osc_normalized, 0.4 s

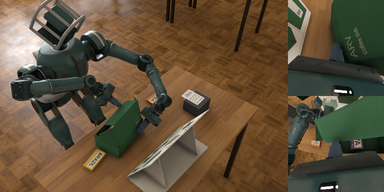R 448 10 204, 49 44 -75, 27 -90 -35, 0. L 562 41 64, -15 -80 -59, -98 18 0, 0. Base. Camera 1270 -723 1331, -48 54 -70, 75 67 0

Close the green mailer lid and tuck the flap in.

[0.003, 0.005, -0.252, 0.000, 0.000, 0.000, 1.00, 0.000, 0.000, 0.000, 0.000, 0.000, 0.000, 1.00, 0.000, 0.000, 0.000]
